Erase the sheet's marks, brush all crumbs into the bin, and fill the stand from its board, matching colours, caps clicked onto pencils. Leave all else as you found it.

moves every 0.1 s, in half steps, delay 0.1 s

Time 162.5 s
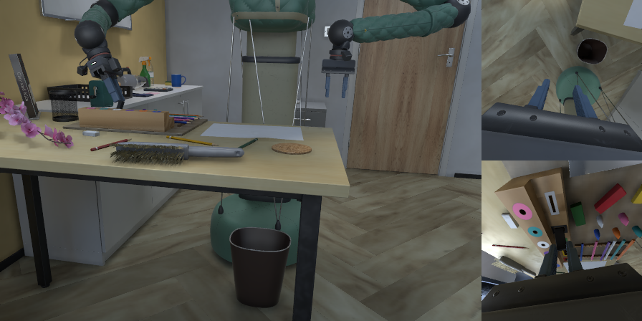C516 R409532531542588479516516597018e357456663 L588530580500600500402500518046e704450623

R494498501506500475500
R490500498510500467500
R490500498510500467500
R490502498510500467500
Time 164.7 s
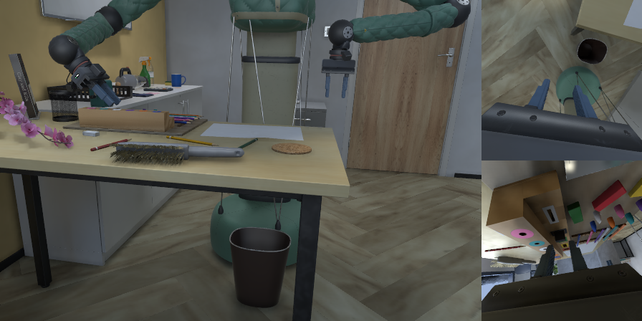C516 R406534531570571487519499598028e362463660 L588530580500600500402500518046e704450623

hold
hold
hold
hold
R500492502
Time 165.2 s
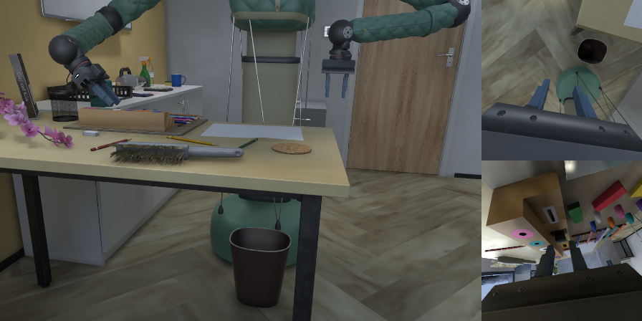C516 R406534531570571487519499598028e362463660 L588530580500600500402500518046e704450623

R491472504498498501500
R482452508493492502518
R482454516477468509500
R490470526459440515500e488480491
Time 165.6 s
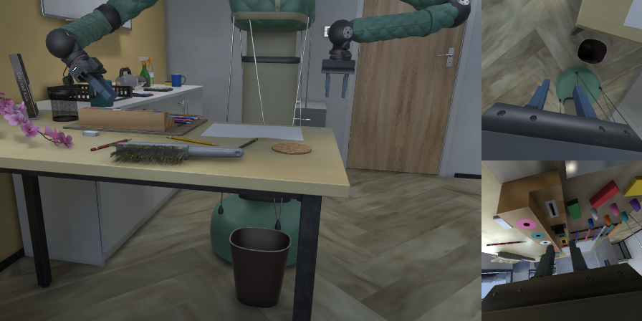C516 R403527532569572489509507599028e359459662 L588530580500600500402500518046e704450623

R497490530451424517500
R497500530449418516500
R501508529450416513500
R502510527452416511500
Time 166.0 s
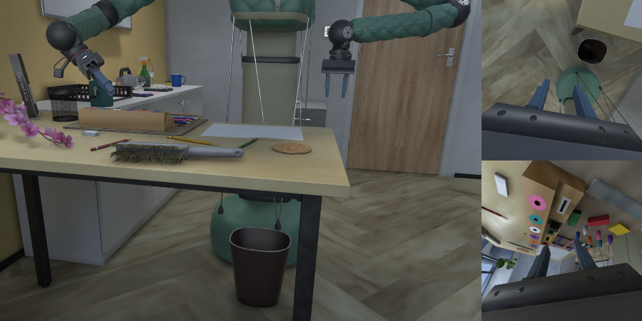C516 R402527538564577499455538581046e357457661 L588530580500600500402500518046e704450623

R503510530453414507500
R501508529453412505500
R503510530454410503500
R503510530457410500500
